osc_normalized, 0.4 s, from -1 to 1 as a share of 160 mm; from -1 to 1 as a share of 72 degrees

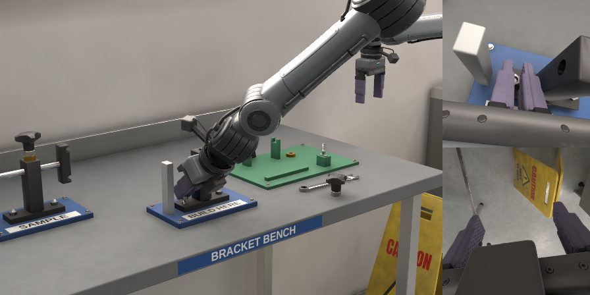R 553 -335 57, 0 0 -100, 0 -100 0, 94. L 385 642 52, 75 -7 -66, -9 -100 0, 12. Base. Camera -630 1628 557, 65 -70 -28, -74 -68 -1

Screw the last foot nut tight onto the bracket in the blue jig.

[0.000, 0.000, 0.000, 0.000, 0.000, 0.000, -1.00, 0.001, 0.003, -0.029, 0.000, 0.000, 0.000, 0.53, 0.000, 0.000, 0.000]
